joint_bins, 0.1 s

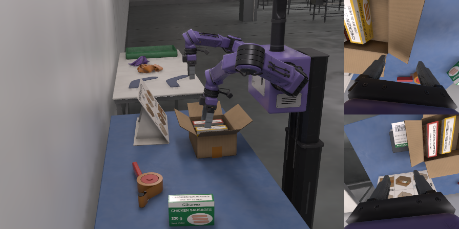R joints 124 83 72 121 -33 -127 84, 400 -350 321, 0 0 -100, 0 100 0, 63. L joints 125 35 57 129 -63 -74 108, 389 90 217, 17 -1 -99, 1 100 -1, 84. Torso joints 772. Base. Camera 635 1596 822, -6 -94 -35, -100 8 -4

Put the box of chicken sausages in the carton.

128 128 128 128 128 128 128 172 129 140 124 128 128 124 118 229 128 128 128 128
